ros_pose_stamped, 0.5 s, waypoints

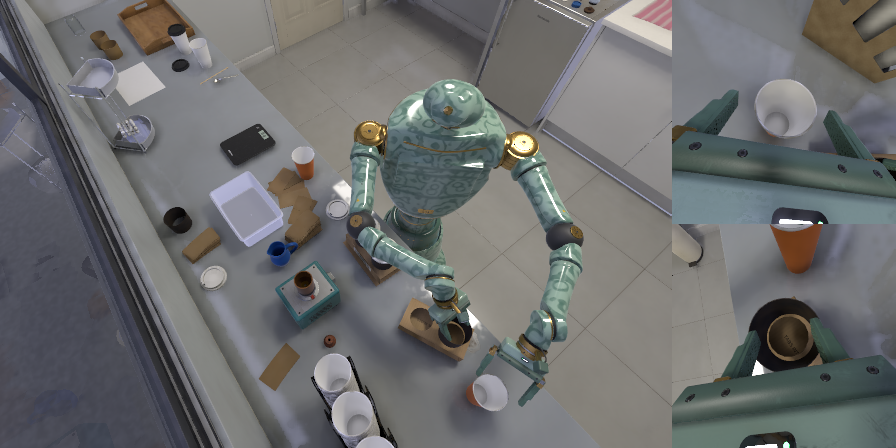R 623 83 136, 40 42 -82, 70 -71 -2, 65. L 766 189 162, 67 -37 -64, -48 -88 0, 110. Base. Camera 898 -186 1199, -48 -12 -87, -15 99 -5
right_pose: {position: {x: 0.6235, y: 0.0830, z: 0.1365}, orientation: {x: -0.883, y: -0.359, z: -0.275, w: 0.123}}
right_gripper: {position: 0.0646}
left_pose: {position: {x: 0.7657, y: 0.1891, z: 0.1621}, orientation: {x: 0.877, y: -0.225, z: 0.410, w: 0.108}}
left_gripper: {position: 0.1096}
base: {forward: 0.0000, left: 0.0000, turn_left: 0.000}

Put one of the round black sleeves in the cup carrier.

right_pose: {position: {x: 0.6225, y: 0.0891, z: 0.1192}, orientation: {x: -0.883, y: -0.359, z: -0.276, w: 0.123}}
right_gripper: {position: 0.0661}
left_gripper: {position: 0.1100}
base: {forward: -0.0001, left: -0.0001, turn_left: 0.000}
